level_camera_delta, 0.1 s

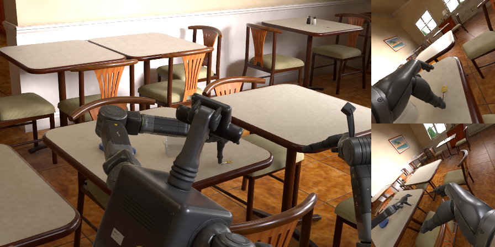R 377 536 1324, -61 40 68, 76 5 65, 96, tips 15 -12 123, 21 106 124, 4 106 125, -13 107 122, -28 104 102. L 179 780 1847, 28 90 34, -57 44 -69, 96, tips 15 10 124, 24 -102 126, 6 -103 125, -10 -40 66, -21 -39 60. Camera 1559, 1 34 94, 100 -2 0

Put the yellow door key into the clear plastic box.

R500500500500500500500 Lt500501500i500496498m500496500r500500500l500500500
